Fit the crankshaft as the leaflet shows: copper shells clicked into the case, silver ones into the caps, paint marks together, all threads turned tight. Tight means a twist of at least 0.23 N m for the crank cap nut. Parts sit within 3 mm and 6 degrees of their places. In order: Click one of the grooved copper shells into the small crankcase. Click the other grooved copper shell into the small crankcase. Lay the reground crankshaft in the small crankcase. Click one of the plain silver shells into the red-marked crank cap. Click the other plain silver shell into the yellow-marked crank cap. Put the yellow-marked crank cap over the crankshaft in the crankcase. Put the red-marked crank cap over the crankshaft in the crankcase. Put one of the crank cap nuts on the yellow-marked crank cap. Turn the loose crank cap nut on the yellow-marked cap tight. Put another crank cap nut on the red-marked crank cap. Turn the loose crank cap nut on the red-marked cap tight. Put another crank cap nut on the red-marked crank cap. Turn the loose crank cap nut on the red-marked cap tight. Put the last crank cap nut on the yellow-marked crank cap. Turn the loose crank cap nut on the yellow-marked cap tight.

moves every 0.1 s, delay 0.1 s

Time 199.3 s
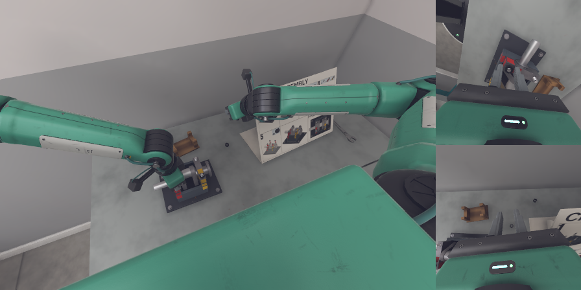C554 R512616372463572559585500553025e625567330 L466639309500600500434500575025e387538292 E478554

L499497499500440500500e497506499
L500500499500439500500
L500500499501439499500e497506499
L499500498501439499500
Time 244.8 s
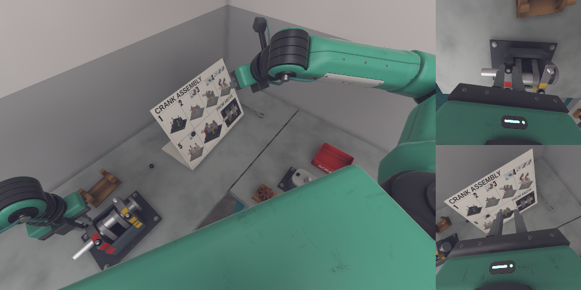C554 R514582367463572559585500553025e627556330 L404639278500600500582500557016e343562211 E478554

L501500500500561500500
L501500500500561500500
L501500500500561500500e500495505
L501500500500561500500
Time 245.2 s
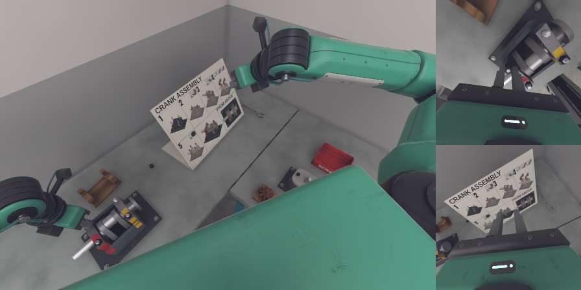C554 R514582367463572559585500553025e627556330 L404639278500600500597500474016e342561212 E478554

L501500500500561500500
L502500500500560501500e499495505
L502500499500561501500
L502500499500562500500
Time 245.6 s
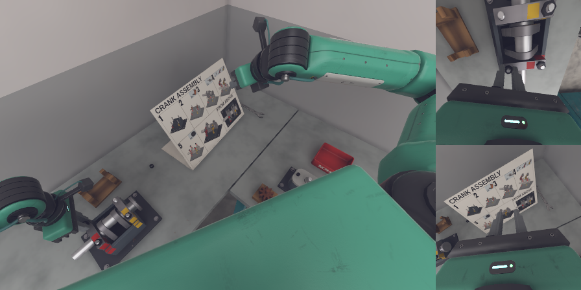C554 R514582367463572559585500553025e627556330 L404639278500600500543500410016e342559213 E478554

L502500499500561500500
L502500499500561500500e500494505
L502500499499561500500
L502500499499562500500
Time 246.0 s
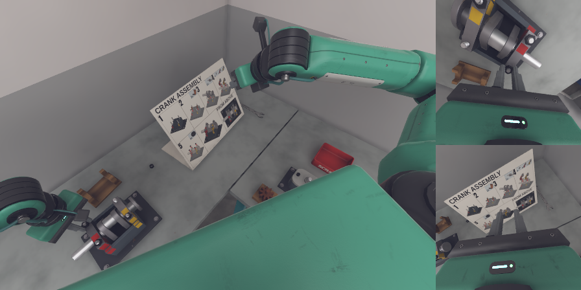C554 R514582367463572559585500553025e627556330 L404639278500600501458501409016e342557213 E478554

L502500499499562500500
L502500499500561500500e500495505
L502500499500561500500
L502499498500561501500
